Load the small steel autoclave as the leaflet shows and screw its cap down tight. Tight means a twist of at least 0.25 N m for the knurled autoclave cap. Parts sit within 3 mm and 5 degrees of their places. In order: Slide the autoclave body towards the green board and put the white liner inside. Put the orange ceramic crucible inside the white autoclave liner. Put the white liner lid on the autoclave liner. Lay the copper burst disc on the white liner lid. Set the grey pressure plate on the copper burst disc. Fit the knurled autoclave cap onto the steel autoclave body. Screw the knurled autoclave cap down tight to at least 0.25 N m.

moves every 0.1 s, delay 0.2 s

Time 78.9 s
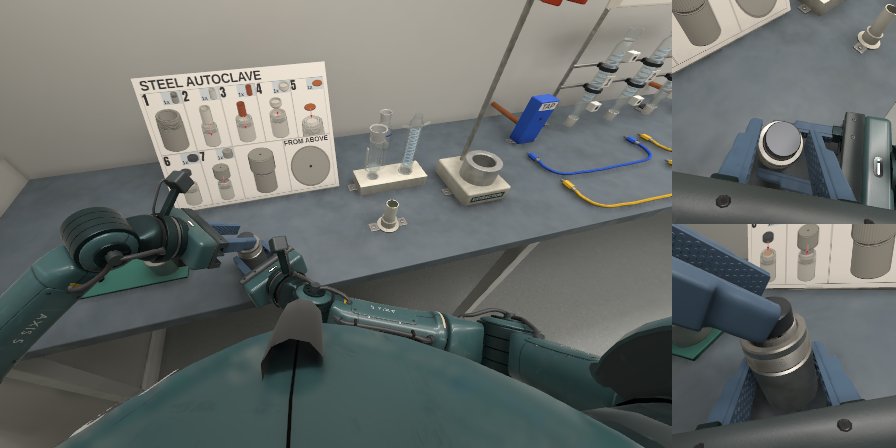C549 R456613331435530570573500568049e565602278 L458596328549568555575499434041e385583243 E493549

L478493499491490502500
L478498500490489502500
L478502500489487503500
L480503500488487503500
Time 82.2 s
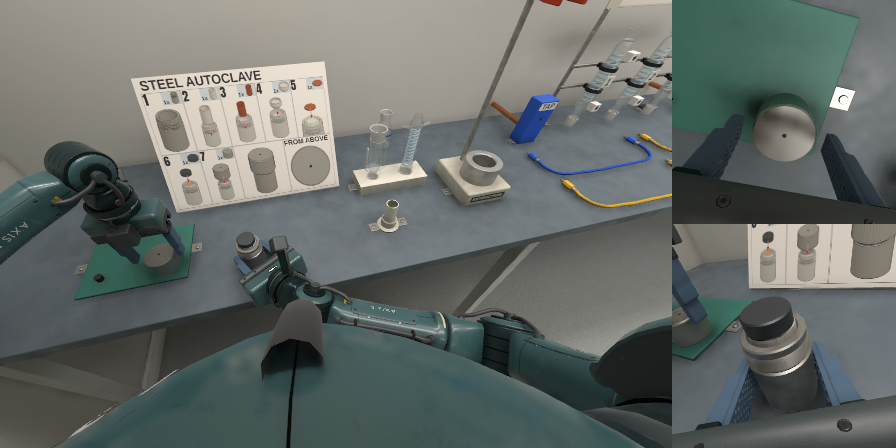C549 R456613331435530570573500568049e565602278 L413611325500600500597500523074e379566258 E493549

hold
hold
L500500500500500500460
L500500500500500500460
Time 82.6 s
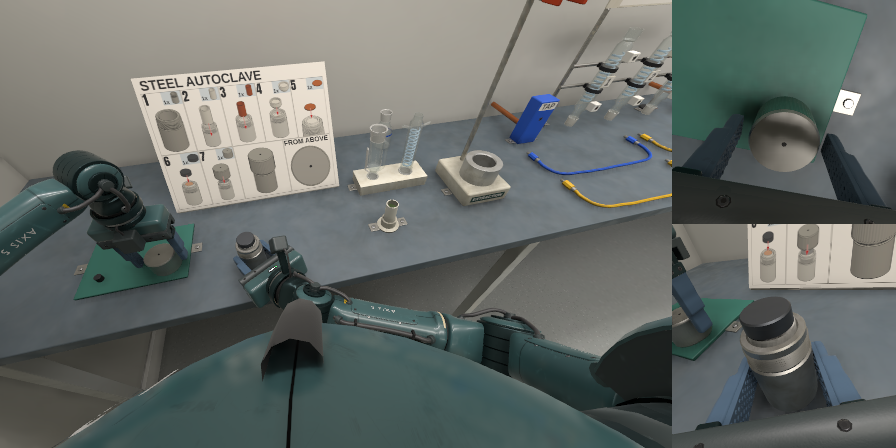C549 R456613331435530570573500568049e565602278 L413613325500600500597500523074e379566258 E493549

L500500500500500500460
L500499500500500500460
L500499500500500500490
L500499500500500500490
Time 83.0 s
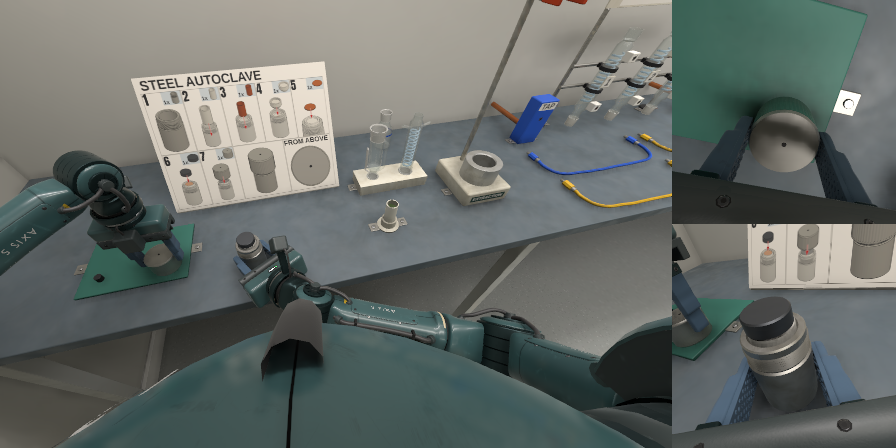C549 R456613331435530570573500568049e565602278 L413613325500600500597500523058e379566258 E493549

L500499500500500500490
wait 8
L501495500
L502490500500498500500
L505482500500494500500
L508475500500491500500
L515472500501487500500e501490511
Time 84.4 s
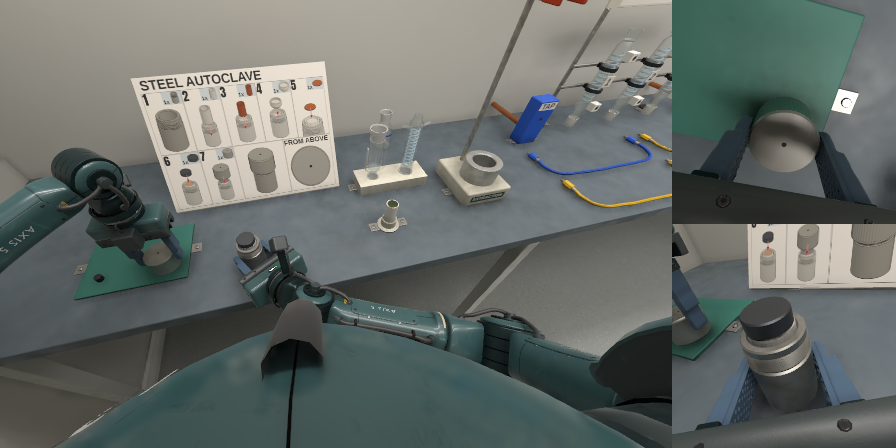C549 R456613331435530570573500568049e565602278 L413611325500600500597500525058e379566259 E493549

L521472501501483500500e501485515
L525475501500482500500e502483518
L527477501500483500500e504483519
L528477502500483500500e505481520
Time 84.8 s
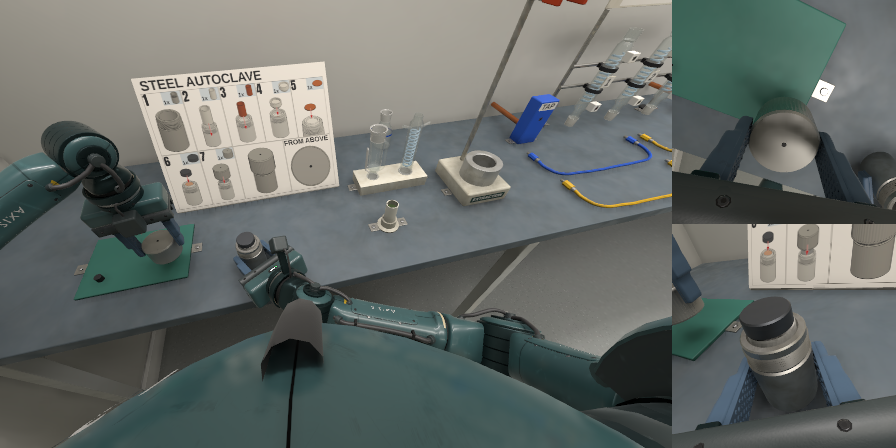C549 R456613331435530570573500568049e565602278 L422598326500600500588500548058e380560265 E493549

L528477502501482500500e506481520
L527480501501482500500e507484518
L525485501500482499500e508487516
L522491501500482499500e508489514
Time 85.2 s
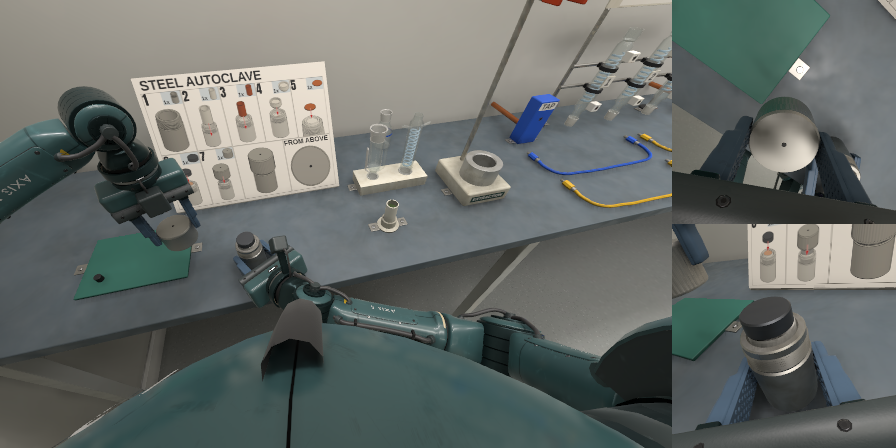C549 R456613331435530570573500568049e565602278 L432590326499600500574500567058e383553274 E493549

L519496501500482500500e507490512
L518498501500482500500e506489511
L518499501501482500500e507493510
L518499501501482500500e509499510
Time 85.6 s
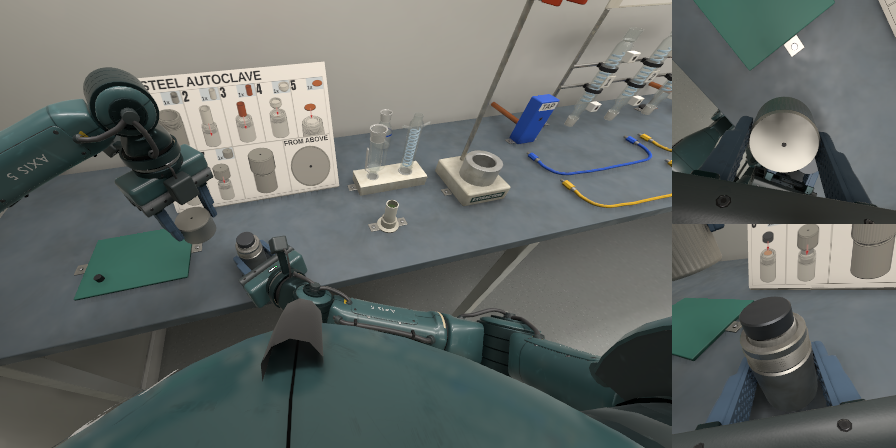C549 R456613331435530570573500568049e565602278 L442587326499600500554500584058e386548279 E493549

L518499501500483500500e508496510
L519500501500485499500e509493511
L520501501500488499500e512496512
L521503501500492500500e513500512
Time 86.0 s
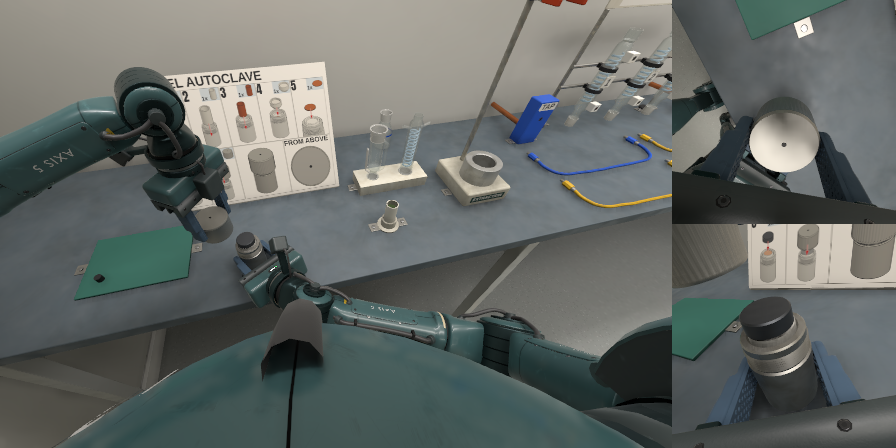C549 R456613331435530570573500568049e565602278 L449587327499600500530500595058e390546284 E493549

L519505501500495500500
L514505500
L507505500501499500500
L502504500
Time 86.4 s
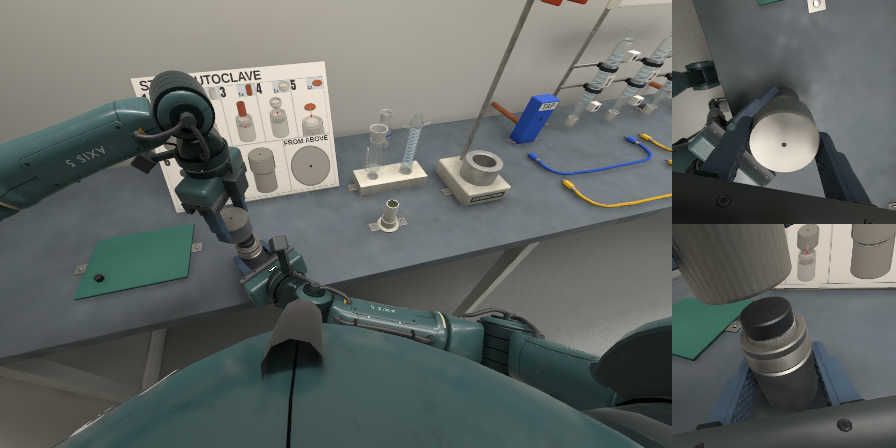C549 R456613331435530570573500568049e565602278 L458589327500600500519500598058e395547288 E493549

L501502500500500500500
hold
hold
hold
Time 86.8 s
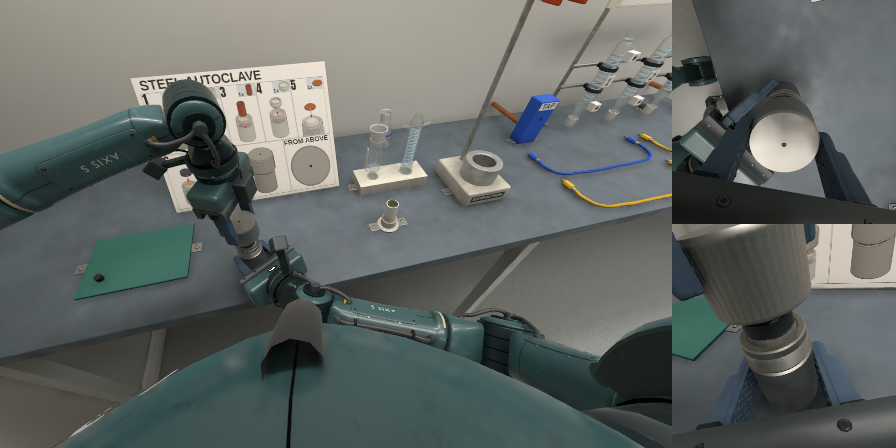C549 R456613331435530570573500568049e565602278 L459591327500600500518500598058e395548288 E493549

L500499499
L500501498
L500503498
L500504499
L500504500
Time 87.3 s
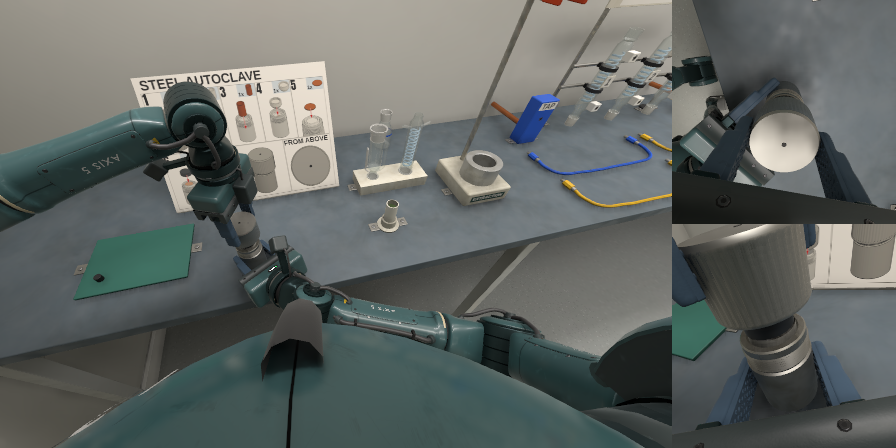C549 R456613331435530570573500568049e565602278 L459592327500600500519500598058e395548288 E493549

L500504500
L500505500
L500505499
L500504499
